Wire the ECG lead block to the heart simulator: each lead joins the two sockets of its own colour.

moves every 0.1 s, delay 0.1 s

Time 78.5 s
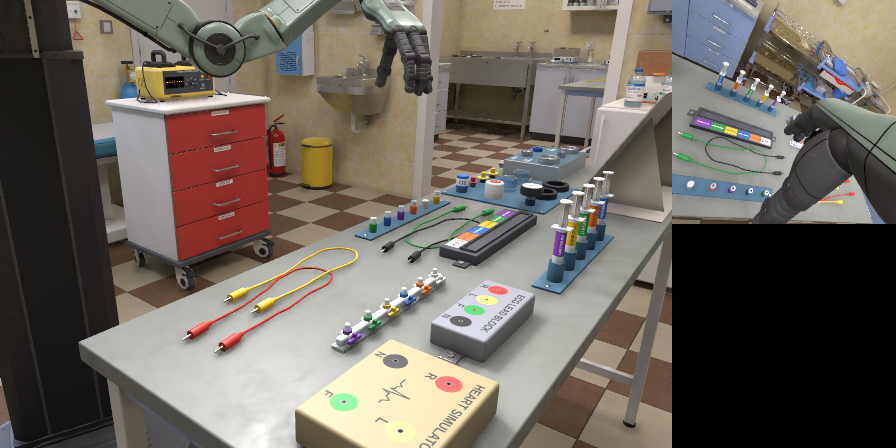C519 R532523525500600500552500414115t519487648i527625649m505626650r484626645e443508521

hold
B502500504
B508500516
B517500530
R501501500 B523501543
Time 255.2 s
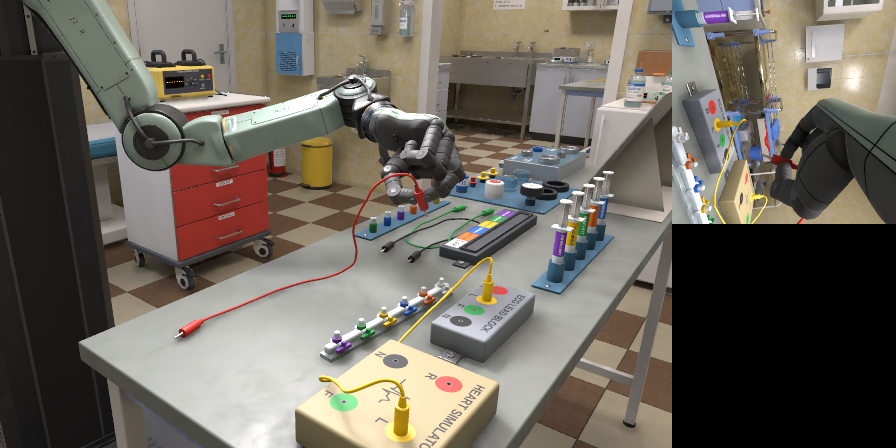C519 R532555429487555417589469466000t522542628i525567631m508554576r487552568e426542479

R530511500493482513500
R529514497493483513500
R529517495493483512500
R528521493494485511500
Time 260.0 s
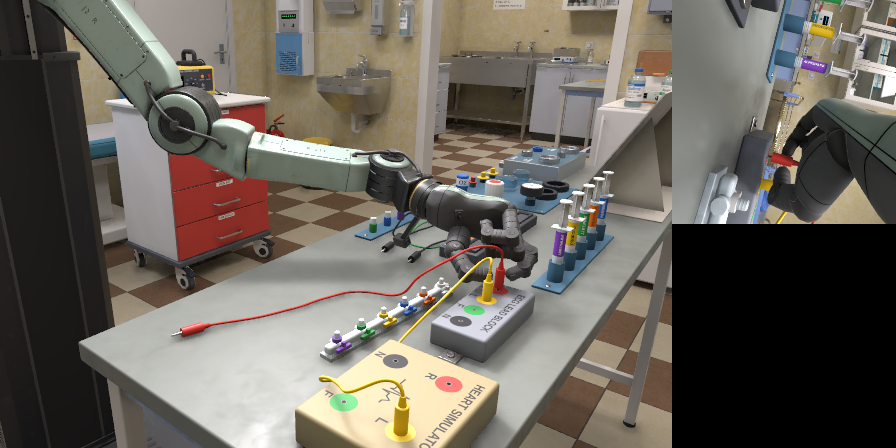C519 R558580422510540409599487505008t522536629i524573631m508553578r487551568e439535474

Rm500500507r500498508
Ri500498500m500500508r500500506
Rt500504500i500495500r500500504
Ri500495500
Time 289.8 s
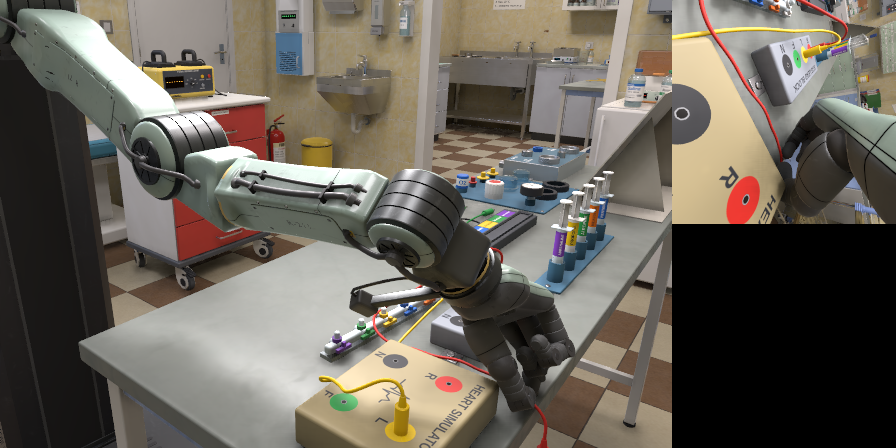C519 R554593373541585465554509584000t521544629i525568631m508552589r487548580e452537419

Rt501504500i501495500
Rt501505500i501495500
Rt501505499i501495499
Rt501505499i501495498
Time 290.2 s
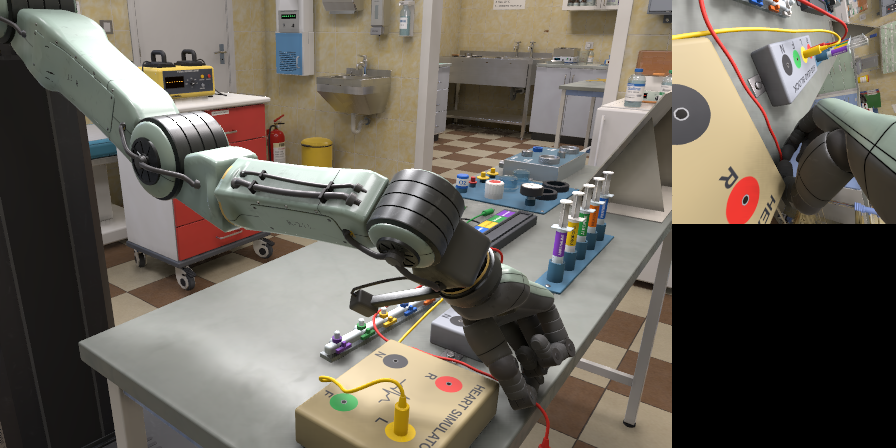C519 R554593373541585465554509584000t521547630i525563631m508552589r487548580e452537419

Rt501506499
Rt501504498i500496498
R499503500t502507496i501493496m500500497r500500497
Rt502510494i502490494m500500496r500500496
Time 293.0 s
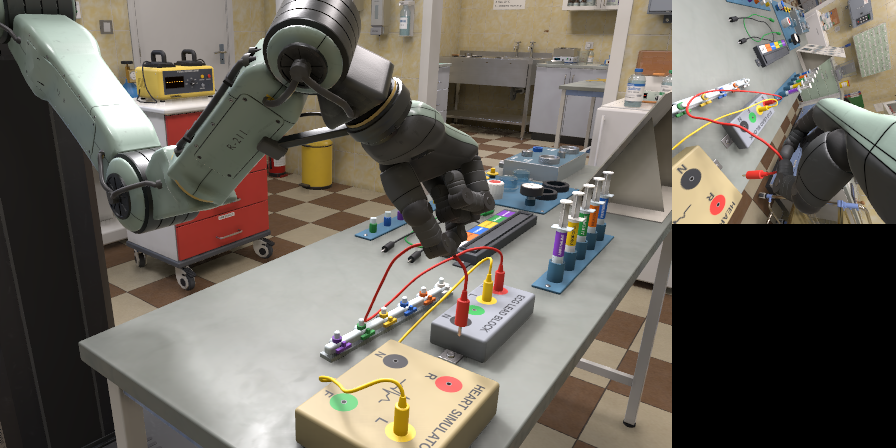C519 R531554382539588474556500583000t522548629i526563631m508554576r487551567e442548418

R495499501t501506497i500494497
R497499500t501505497i500495497
hold
Rr500499501
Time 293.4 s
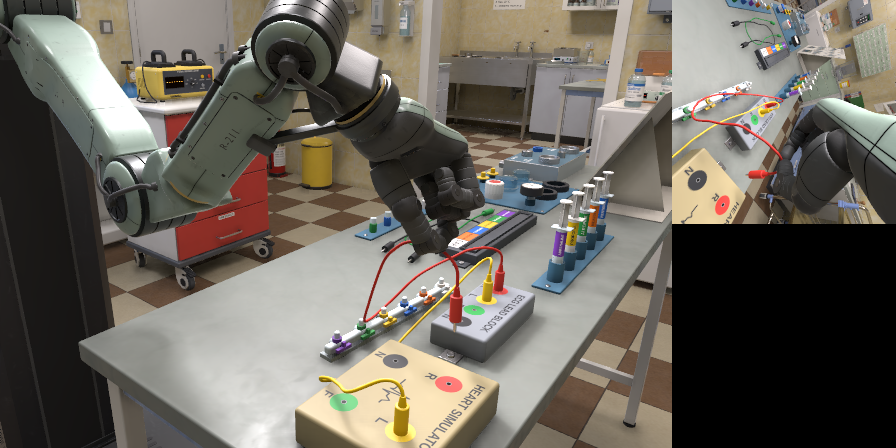C519 R529554382539588474556500583000t521547629i525562631m508554576r487552567e442549418

Rm500500501
hold
hold
R499501498
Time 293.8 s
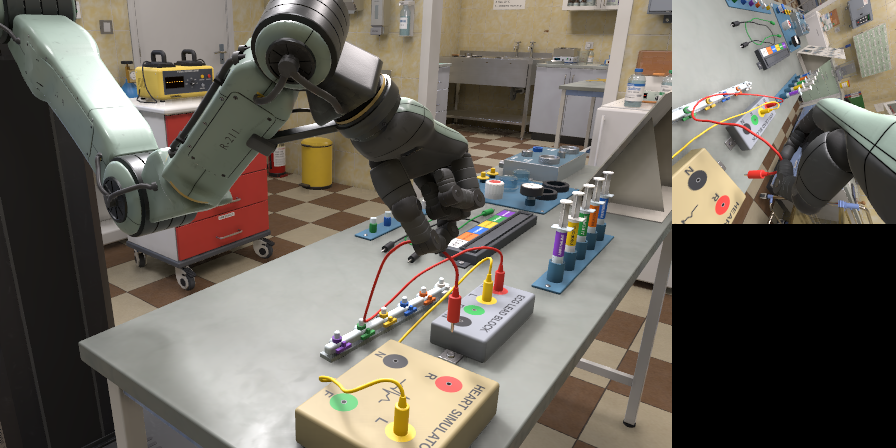C519 R529554382539588474556500583000t521547629i525562631m508554577r487551568e442549418

R498502495
R495503492
R494505490
R493507488
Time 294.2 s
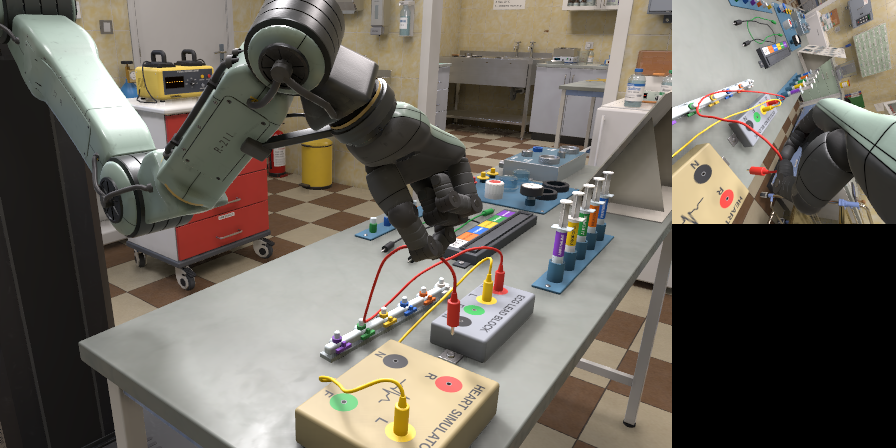C519 R527556379539588474556500583000t521547629i525562631m508554577r487551568e440549417

R492508486500499500500
R492510486499498500500
R492512488499498499500
R491514492499496498500
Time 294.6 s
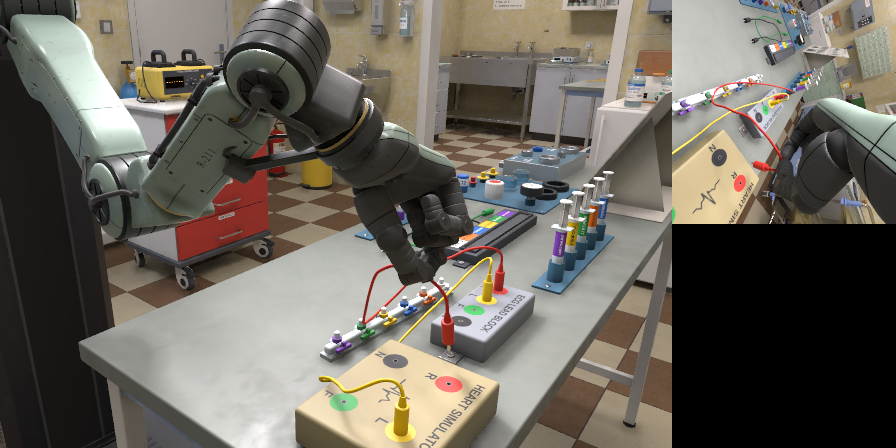C519 R524560373540588474554500584000t521547629i525562631m508554577r487551568e438549415

R490514495498494497500
R488512498498493497500
R486510500498494497500
R484509501499495498500
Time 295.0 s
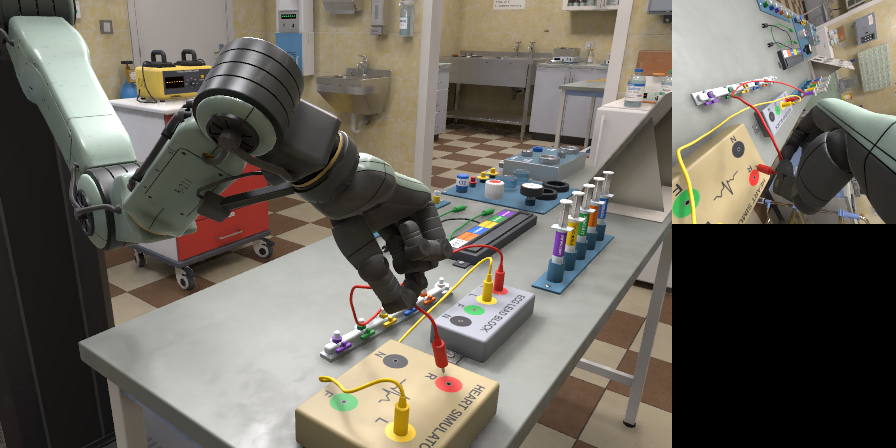C519 R519565372547585476546500589000t521547629i525562631m508554577r487551568e433554414

R484510502499497499500
R484511502500498499500
R485512502500498499500
R486513502
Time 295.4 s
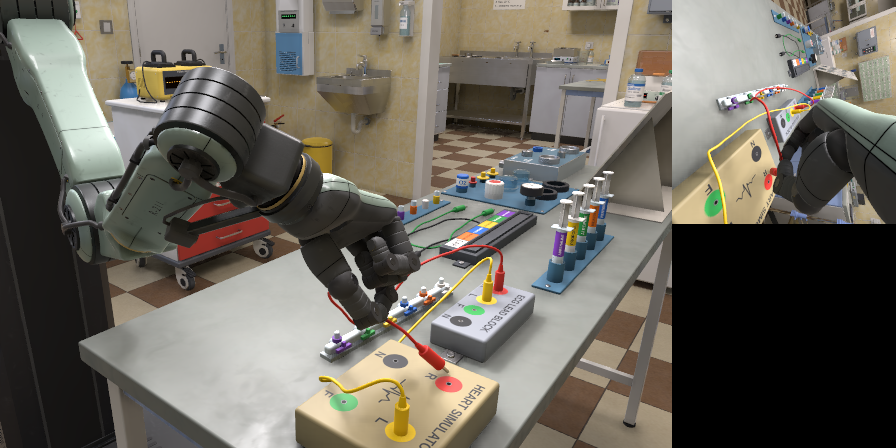C519 R512570373549584477542500591000t521547629i525562631m508554577r487551568e428559416

R487514503
R489514504
R490515504
R491514503
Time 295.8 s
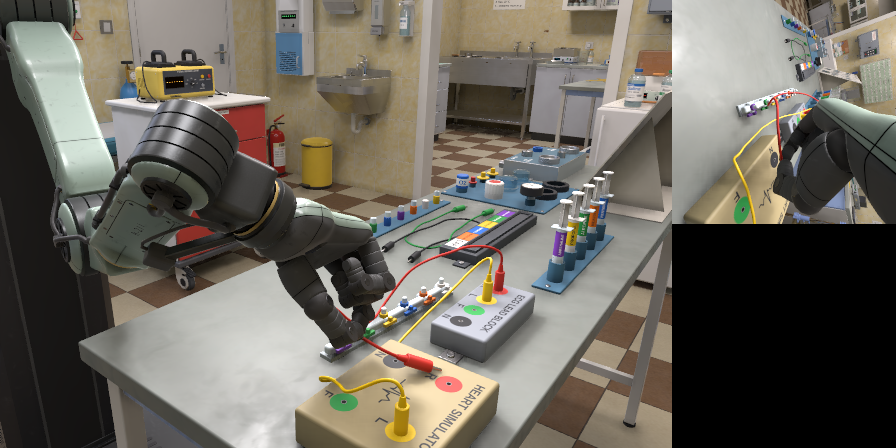C519 R507576374550584477542500591000t521547629i525562631m508554577r487551568e424564419

R493512502
R495508502
R496506502
R497504501
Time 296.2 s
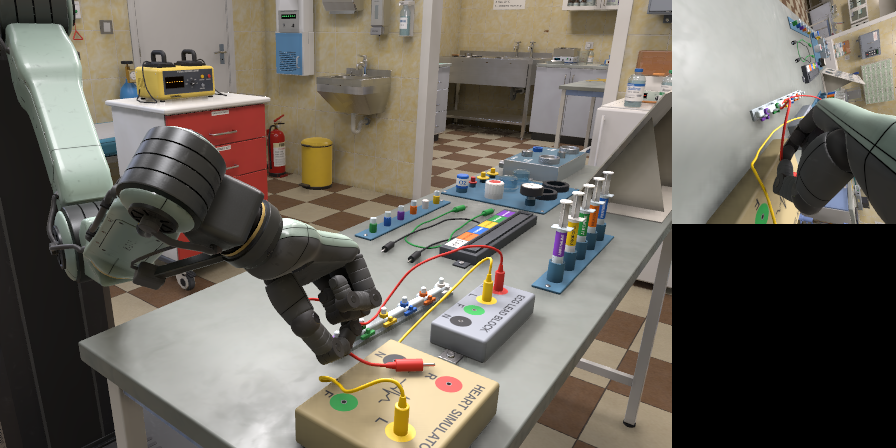C519 R504580375550584477542500591000t521547629i525562631m508554577r487551568e421567421

R498503500
hold
R500501500
hold
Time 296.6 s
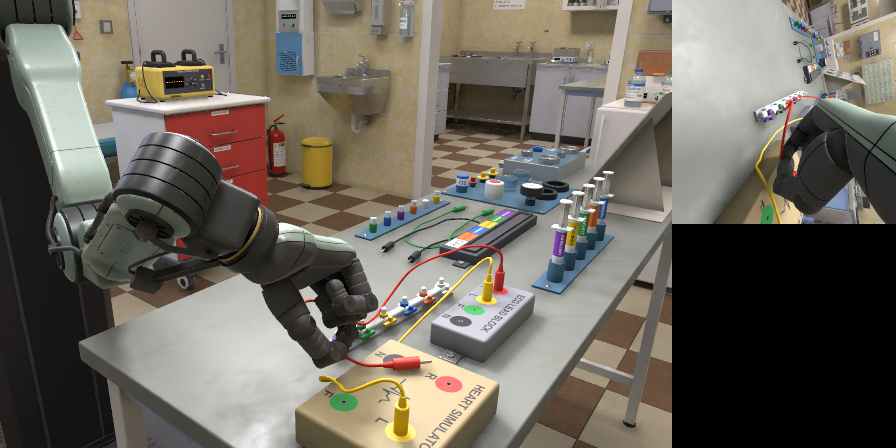C519 R504581375549584477542500591000t521547629i525562631m508554577r487551568e421567421

hold
hold
R500500501
R500501502t501500498i500501498m500500502r500499503
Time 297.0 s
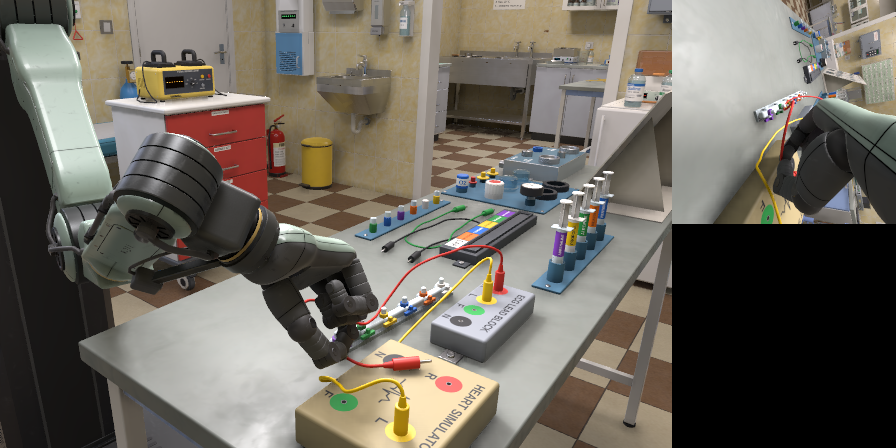C519 R504581375549584477542500591000t521547629i525562631m508554577r487551568e421567421

R500502503t501493499i499510499m500500505r500499506
R500502503t501488501i498515500m500499512r500499506
R499501502t500489501r500499507
R499501502t500494500r500499506
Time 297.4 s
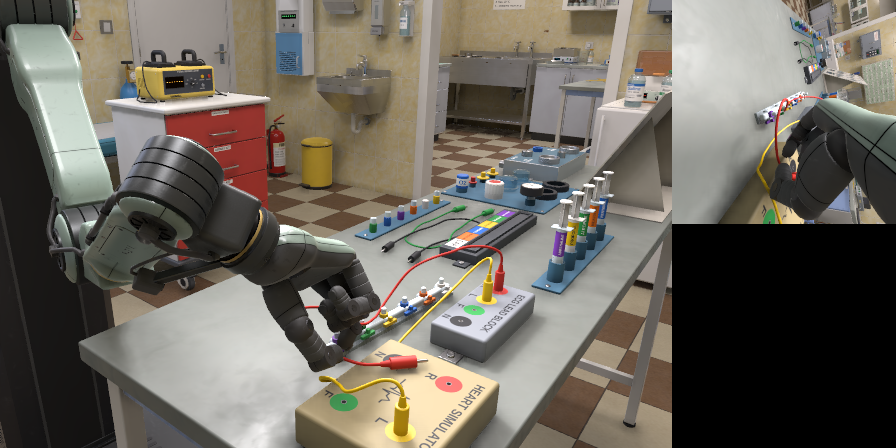C519 R504582377549584477542500591009t522537629i523576630m508552588r487549576e420568422

Rr500499504
hold
hold
R500499499497502503500
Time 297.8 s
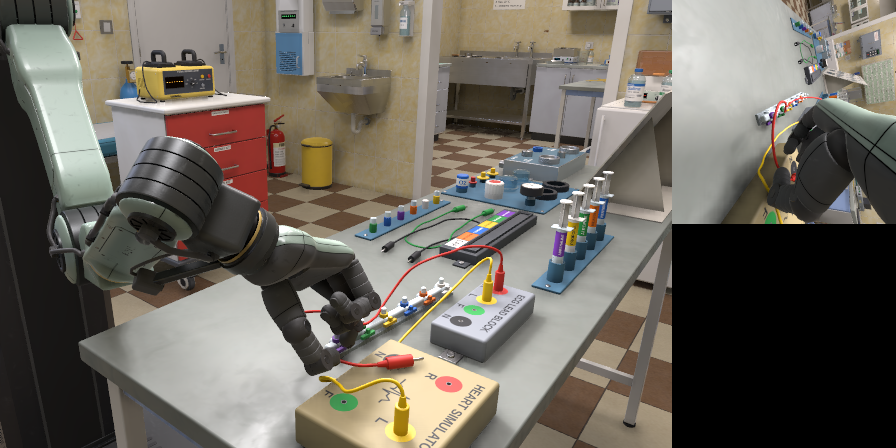C519 R504582377549584477542500591011t522535629i523578631m508553589r487548580e420568422

R500499499493503506500
R501500499490504508500
R501500499488506510500
R500499499488506512500
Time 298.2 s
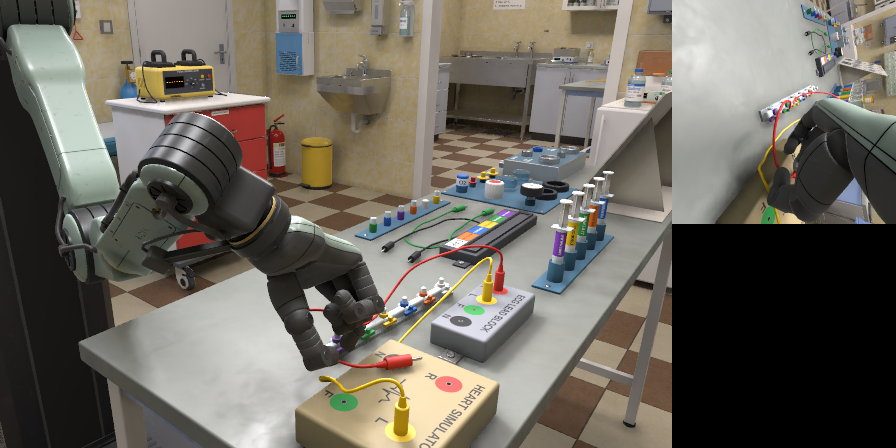C519 R503582376538585463547518587011t522535629i523578631m508553589r487548580e424569425

R500499498488506512500
R500500498488506512500
R500500499490505511500
R500499499493504508500
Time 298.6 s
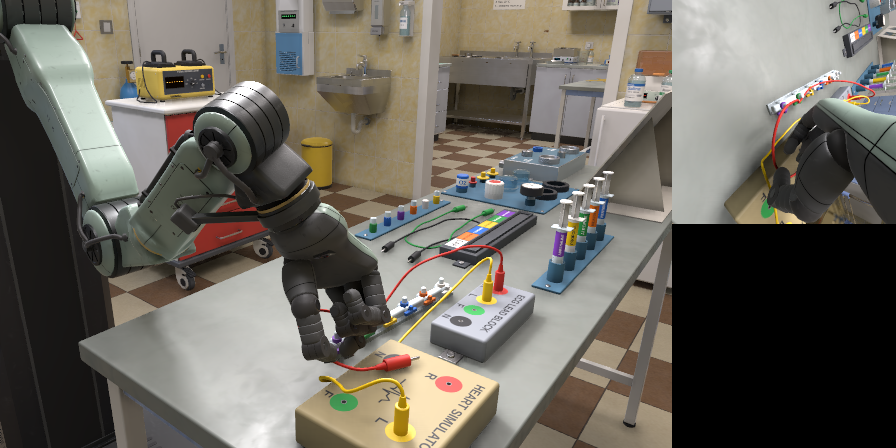C519 R502582374519582446549540578011t522535629i523578631m508553589r487548580e429568429

R500499499496503505500
R499500500498501502500
hold
hold
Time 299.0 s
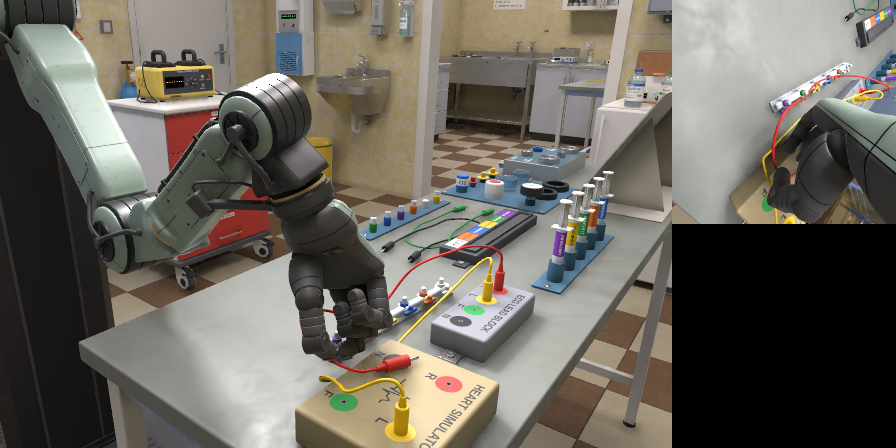C519 R502582374514580442549545575011t522535629i523578631m508553589r487548580e431567430

hold
R501498499499504501500
R502496499499508501500
R503494499498511502500
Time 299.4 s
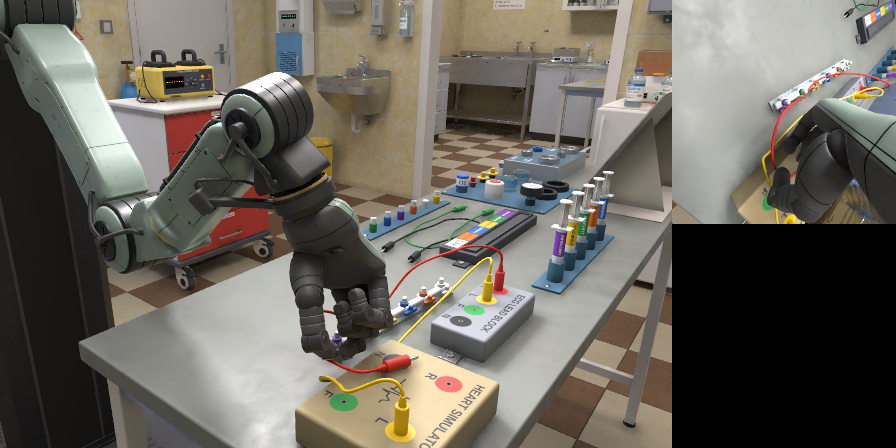C519 R502581373510580441552546571011t522535629i523578631m508553589r487548580e432567431

R503493498498513502500
R503493498498513502500
R503493498498513502500
R502495499498510502500
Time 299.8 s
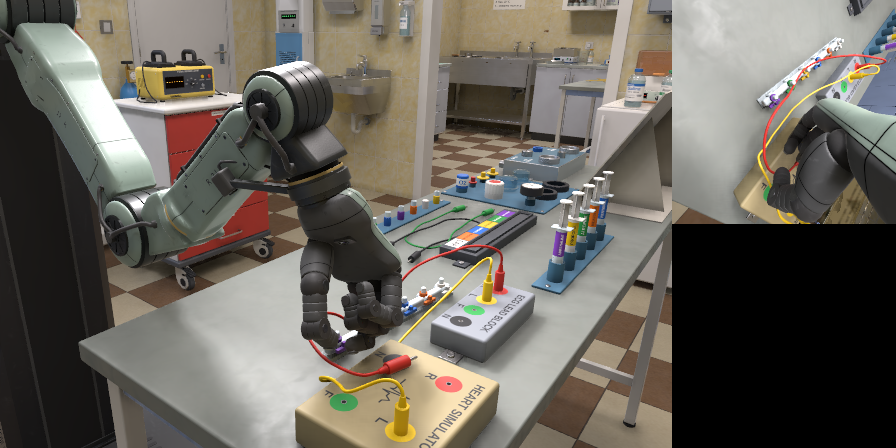C519 R503578372495578438564550558011t522535629i523578631m508553589r487548580e435565432

R501497500499506501500
R500498500
hold
R500500499500500500500
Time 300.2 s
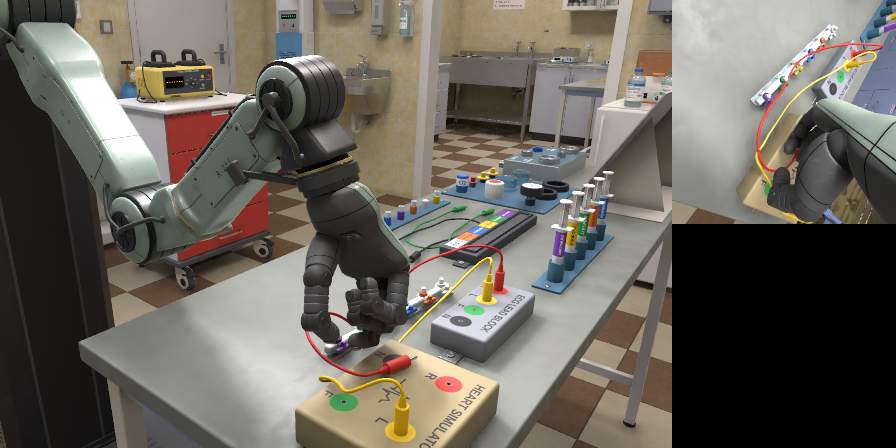C519 R503577372491578438566551554011t522535629i523578631m508553589r487548580e437564432

R500500500
R501499500500501500500t500502500i500498500
R503498498502505500500t501504499i501497499r500500499
R506496496504510500500t500501500i500499500r500500501
R508495494507515499500t500503499i500497499m500500499r500500499
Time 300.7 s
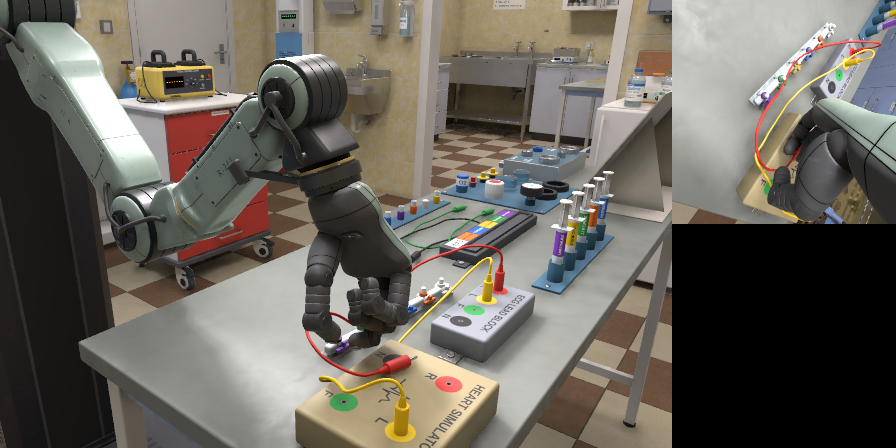C519 R504577372487579440569550551008t522537628i524576630m508553589r487548579e439562431

R509495494510520498500t501507497i501493497m500500496r500500497
R508494494512525498500t500499500i500499500m500500501r499500500
R507494495514527497500i499503501r500500502
R504495497515528496500r500500502
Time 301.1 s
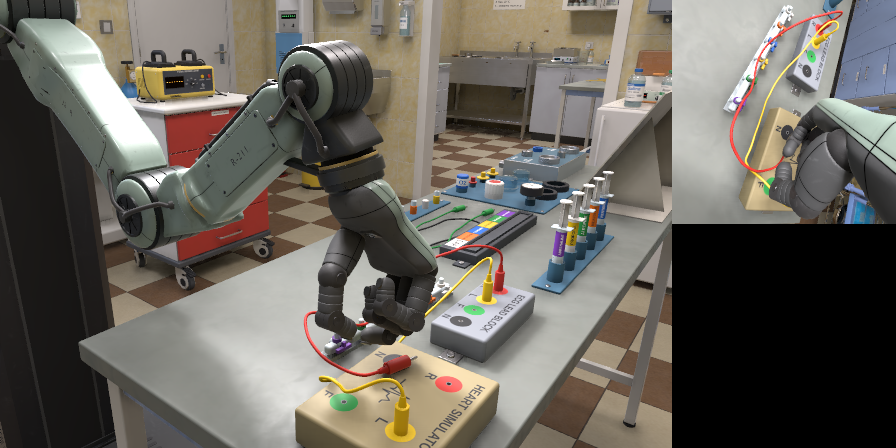C519 R507575370472587460585542533004t523540627i524573629m508552588r486548579e443553424

R501497498514528495500t500498501
R501497498513528494500
R501498498513528492500
R502499498512528491500
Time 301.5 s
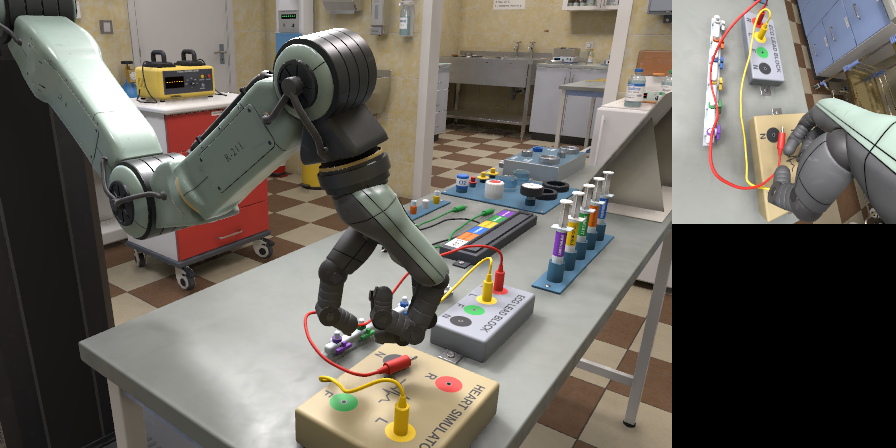C519 R508573370469595493595531501008t522537628i524576630m508553590r486548580e441551419

R502500497510528490500
R502501497508529488500
R501502498507529487500
R500502499506528487500
